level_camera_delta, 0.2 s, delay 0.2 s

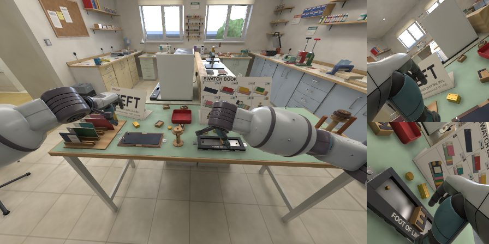R 214 427 455, 45 89 0, 4 -2 100, 53, tips 22 6 153, 22 105 154, 9 54 90. L -322 323 512, -7 90 42, -6 42 -91, 49, tips 22 -10 153, 22 -105 154, 8 -55 93. Camera 476, 0 59 81, 100 0 0

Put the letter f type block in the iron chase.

R536461530510500505497t499503500i500500500m500501502 L500500500500500500499t500500500i499500500m500500500
